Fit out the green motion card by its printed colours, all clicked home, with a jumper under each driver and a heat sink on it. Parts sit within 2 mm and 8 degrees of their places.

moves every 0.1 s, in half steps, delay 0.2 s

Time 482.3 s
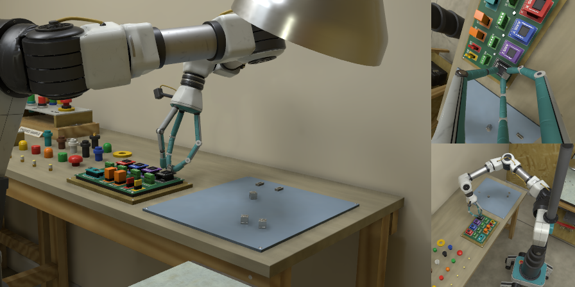C513 R475593596475594475565535567020t500481700i513508700m487508700e521509531

Ri495497498m505498498
Ri494497498m506498498
Ri494498498m507498498
Ri493500498m508499498
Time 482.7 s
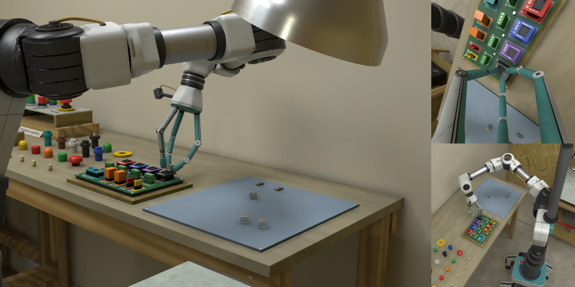C513 R475593596475594475565535567018t500481700i512506700m488506700e521509531

Ri493501498m508500498
hold
hold
R498494501
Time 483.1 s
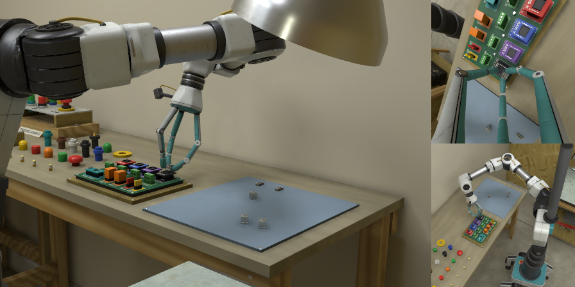C513 R475593596475594475565535567018t500481700i512506700m488506699e521509531

R498492501
R498484501
R497478499
R497472499
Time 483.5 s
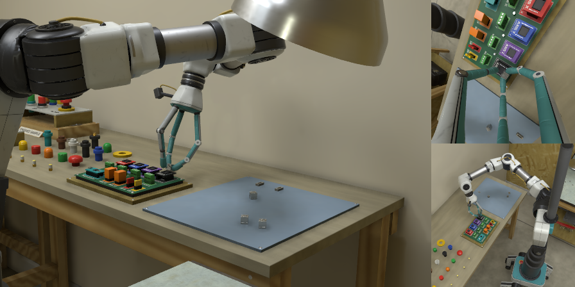C513 R475592596475594475565535567018t500481700i512507700m488507699e521508531

R497474497
R497480499e498490501
R497488499
hold
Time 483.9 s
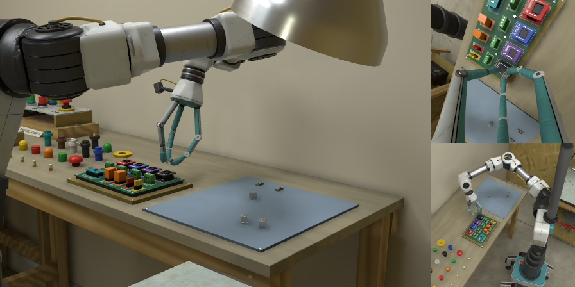C513 R475588596475594475565535567018t500481700i512507700m488507699e521506530

hold
hold
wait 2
R495496498503498497500
R492496494508498493500
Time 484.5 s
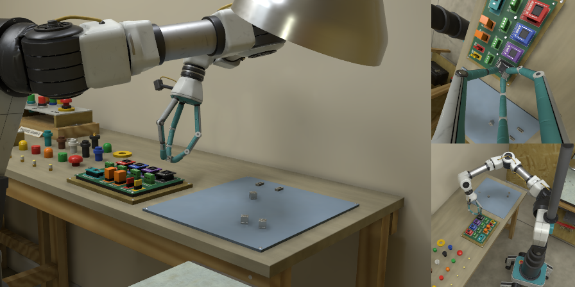C513 R475588596475594475565535567018t500481700i512507700m488507699e521506530

R485496486519496483500
R480496479529494473500
R477496476534492469500
R479498478532492470500
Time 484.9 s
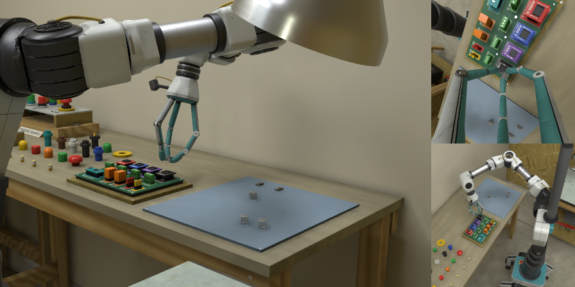C513 R474588595485597484566523572018t500481700i512507700m488507699e522503527

R484510484524494477500
R490520491514496486500e503494490
R494524496e501500497
R497518497e502506499
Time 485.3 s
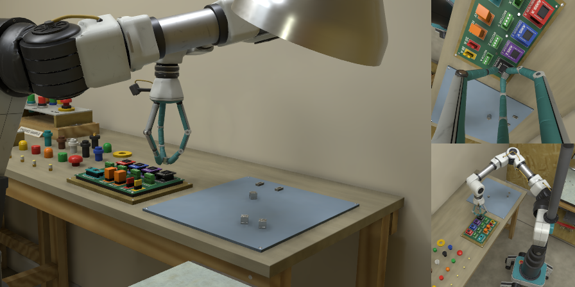C513 R472589593500600499565500576018t500481700i512507700m488507699e523498523

R497510497
R497504499
hold
hold
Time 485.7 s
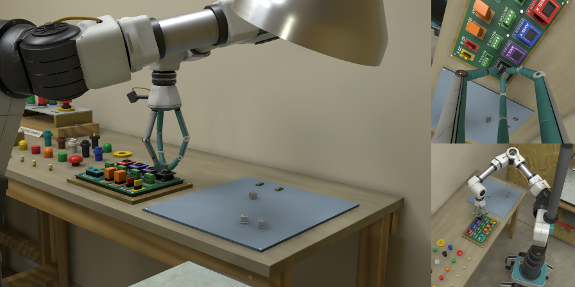C513 R472592592501600500565500576018t500481700i512507700m488507699e523499523

hold
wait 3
R497500499
hold
R497502499
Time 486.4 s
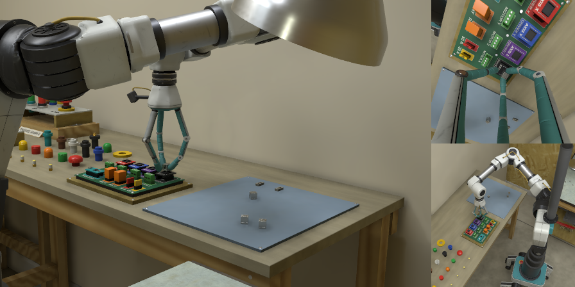C513 R472592593501600500565500576018t500481700i512507700m488507699e523499523

R496502499
R496504499
hold
hold
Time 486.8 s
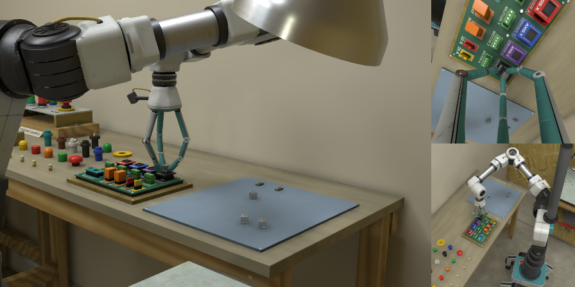C513 R472593593501600500565500576018t500481700i512507700m488507699e523499524

hold
hold
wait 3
Ri505503500m495503500
Ri504502499m496502499
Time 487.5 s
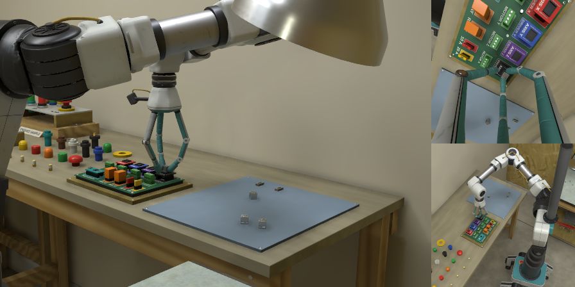C513 R472593593501600500565500576018t500481700i512507700m488507699e523499524

Ri504502499m496502499
Ri502501500m497501500
Rm498501501
hold
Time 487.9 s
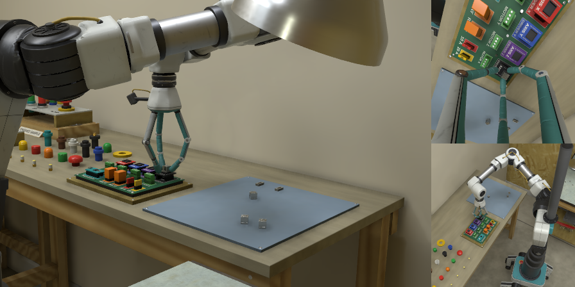C513 R472594593501600500565500576025t500481700i517509699m484509699e523499524

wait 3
R497486499
R498476501502500499500
R501466504503502497500
R505468507505504496500
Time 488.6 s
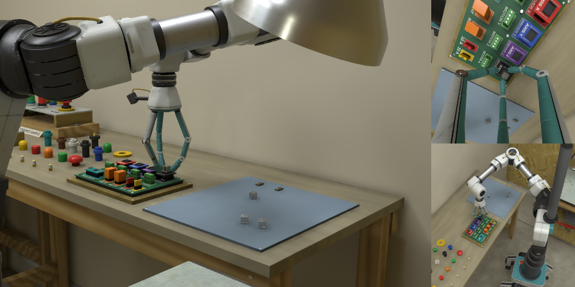C513 R472592593501600500565500576027t500481700i517510699m482510700e523499523

R512478515508510493500
R517492519511512490500
R515500518509512490500
R508502512506508494500
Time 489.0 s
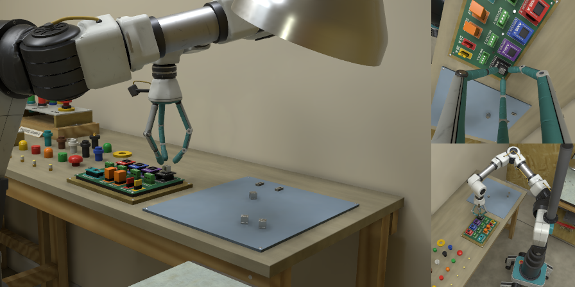C513 R474588595504600504568494573027t500481700i517510699m482510700e523497522

hold
R501500502
R500498500502500499500
hold
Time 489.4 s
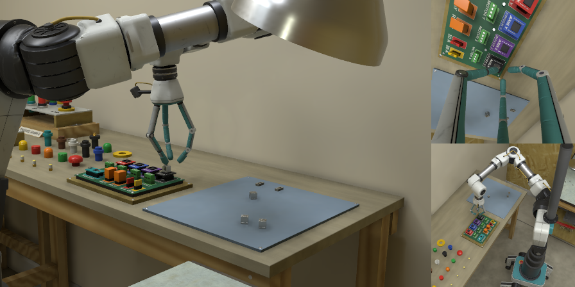C513 R476589597507600507570490570027t500481700i517510699m482510700e522496523

hold
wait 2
R497502499
R497506499
R497512499
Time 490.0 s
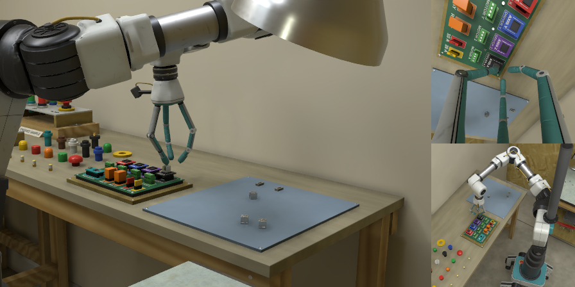C513 R476589597507599507570490570027t500481700i517510699m482510700e522496522

R497512499
R498514501t500498500
R498518501t500496501
R501518502t500494502
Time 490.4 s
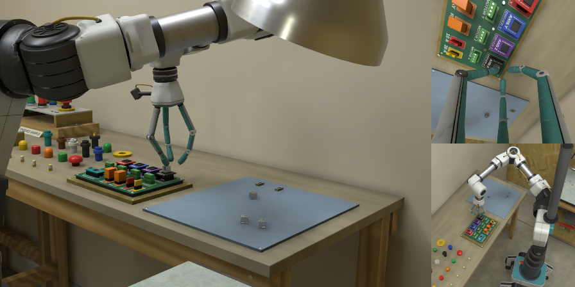C513 R476590597507599507570490570026t500482699i517510699m482510700e523497523

R501518502t500492504
R501518502t500491505
hold
Rt500491505
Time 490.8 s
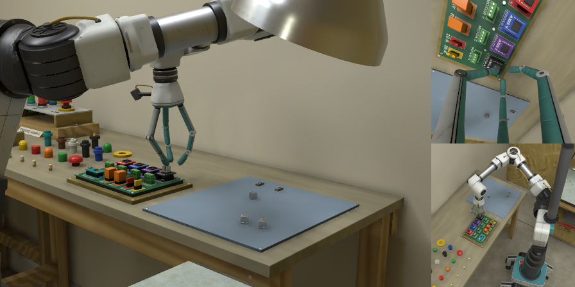C513 R476590597507600507570490570026t500482698i517510699m482510700e523497523

Rt500489505
Rt500488504
Rt500487503
Rt500499499m501500500
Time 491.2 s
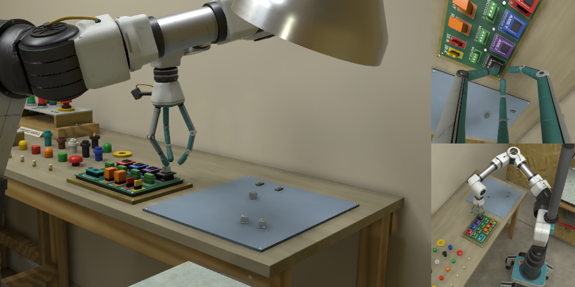C513 R476590597507600507570490570026t500481700i517510699m482510700e523497523

R497518499t500500499
R497512499
R498504501e501496496
R501498502501502497500t500497502e501492496
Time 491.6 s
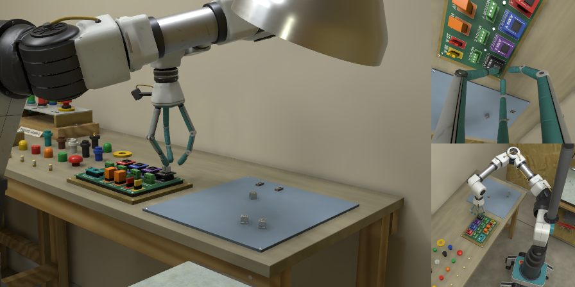C513 R476590597507600507570491570025t500483698i517510699m483510699e522498523

R504492499502504499500
R510486492502512499500
R529482479501528502500
R550478467501548504500t500501500
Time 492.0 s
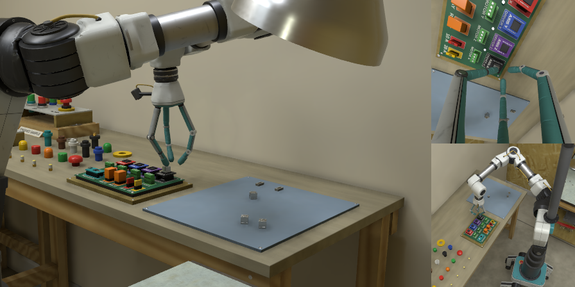C513 R477590597507600507571490569027t500480700i517510699m483510699e523496522

R575486454503570508500
R593494444501586508500e534516403
R603506436501594508500e530518398
R604514435499596509500
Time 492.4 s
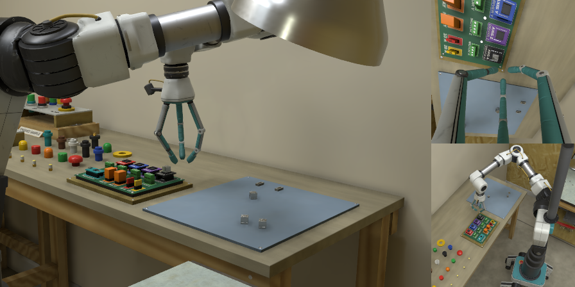C513 R487587591506600506590492543026t500480700i517510699m483510699e527497509

R604518435498598507500
R605522437498598507500
R599520439498594505500
R593518444498586505500
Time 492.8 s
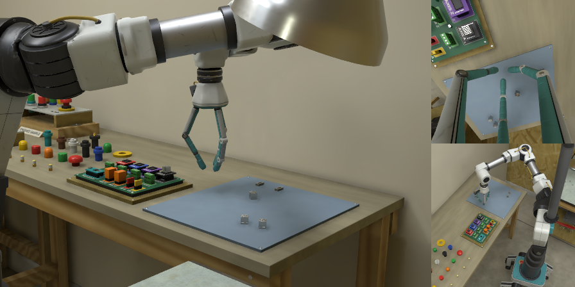C513 R506590579503600503599498484026t500480700i517510699m483510699e531502492

R574514452497570503500
R556512465496554501500e499512462
R532506478497534499500e500504481
R518500490499520498500
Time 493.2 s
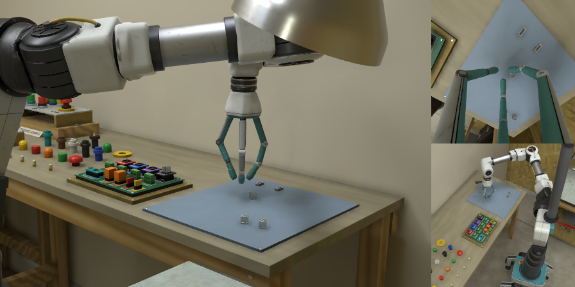C513 R522593570500600501579501438026t500480700i517510699m483510699e532507481

hold
hold
hold
hold
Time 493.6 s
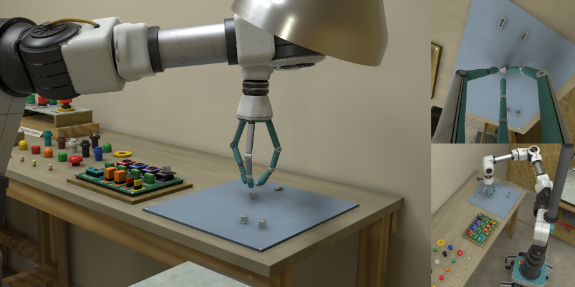C513 R525594567500600500570500429026t500480700i517510699m483510699e532507480

R497498499
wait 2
R497502499
R497508497
R499520496500502500500
R499528496
R497530499
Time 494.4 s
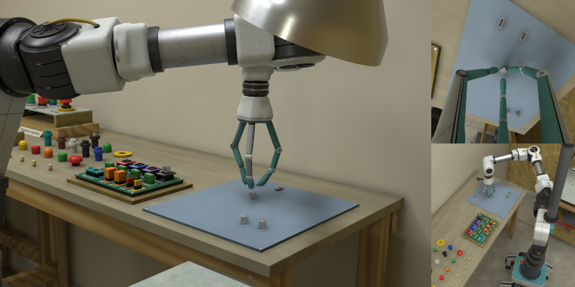C513 R525595567500600500571500429026t500480700i517510699m483510699e532507480

R497526499
R496516501
R497508499
hold
